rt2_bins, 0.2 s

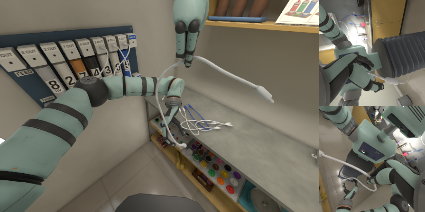R 310 -35 1431, 25 -14 -96, -91 31 -28, 0, tips 10 39 105, 14 44 106, 5 38 53. L 311 -44 1152, -56 -52 -65, 71 -70 -5, 50, tips 13 -8 105, 18 -70 105, 3 -70 106. Base. Head 4 40. Camera 93 6 1502, 74 5 -67, 7 -100 0

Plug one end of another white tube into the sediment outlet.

0 128 128 128 128 128 128 255 128 128 128 128 128 128 128 128 128 131 130 130 128 128 128 98 128 128 128 128 128 128 128 128 128 128 128 128 128 128
